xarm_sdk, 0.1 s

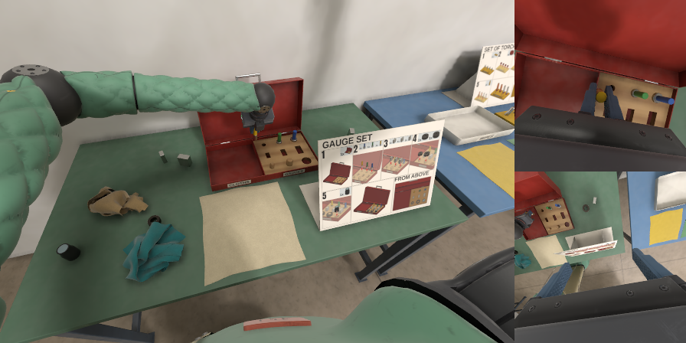R 625 -637 648, 0 0 -100, 0 -100 0, 110. L 808 -185 121, 42 0 -91, 0 -100 0, 15. Base. Head -14 49. Camera 139 -27 662, 63 -16 -76, -25 -97 0
right.set_servo_cartesian([624.6, -636.9, 647.9, -180.0, 0.1, 0.0])
right.set_gripper_position(850)
left.set_servo_cartesian([807.8, -185.3, 121.2, -179.9, -24.9, 0.1])
left.set_gripper_position(118)
base.move(0.0, 0.0, 0.0)
head.move(-14.3, 48.7)

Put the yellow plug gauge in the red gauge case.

right.set_servo_cartesian([624.6, -636.8, 648.4, -180.0, 0.1, 0.0])
left.set_servo_cartesian([814.6, -212.2, 105.5, -180.2, -25.0, 0.2])
left.set_gripper_position(76)
